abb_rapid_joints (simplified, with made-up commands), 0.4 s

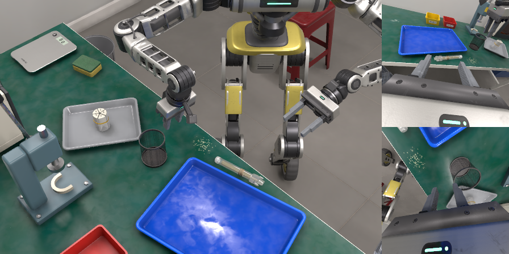R joints 77 56 -73 98 -99 111 -4, 428 -327 898, -15 -18 -97, 69 -73 2, 36. L joints 45 54 -66 124 -140 24 23, 444 40 905, 54 -77 -34, -82 -58 0, 66. Torso joints 349. Camera 1368 -216 1936, -66 -4 -75, -3 100 -3
T_ROB_R: MoveAbsJ [76.9,56.2,-72.6,97.8,-98.6,110.6,-3.8], v10, fine, tool0;
T_ROB_R: g_MoveTo 35.7;
T_ROB_L: MoveAbsJ [45.1,54.0,-66.1,124.3,-140.4,24.0,23.4], v10, fine, tool0;
T_ROB_L: g_MoveTo 66.3;
Set_torso [348.8];

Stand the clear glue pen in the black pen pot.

T_ROB_R: MoveAbsJ [89.5,37.3,-93.7,85.3,-91.3,103.8,-0.7], v300, fine, tool0;
T_ROB_L: MoveAbsJ [45.5,54.1,-66.1,124.5,-140.0,24.2,23.5], v10, fine, tool0;
Set_torso [346.4];
